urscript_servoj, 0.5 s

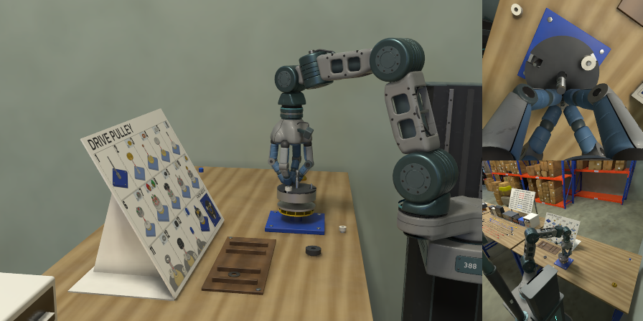R joints 50 68 11 97 0 72 -16, -6 -450 119, 0 1 -100, -21 -98 -1, 12, tips 0 -15 157, 15 0 157, 0 15 158, -15 0 158. Torso joints 534. Base. Camera 1457 -275 473, -96 -20 -21, -21 98 1
servoj([0.8682, 1.1940, 0.1908, 1.7008, 0.0043, 1.2556, -0.2867])
rq_move(237)
set_thumb([0.000, -0.015, 0.157])
set_index([0.015, 0.000, 0.157])
set_middle([0.000, 0.015, 0.158])
set_ring([-0.015, 0.000, 0.158])
set_torso([0.534])
set_base([0.000, 0.000, 0.0000])

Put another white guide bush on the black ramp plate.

rq_move(230)
set_thumb([0.000, -0.018, 0.158])
set_index([0.018, 0.000, 0.157])
set_middle([0.000, 0.018, 0.158])
set_ring([-0.019, 0.000, 0.158])
set_base([0.000, 0.000, 0.0001])
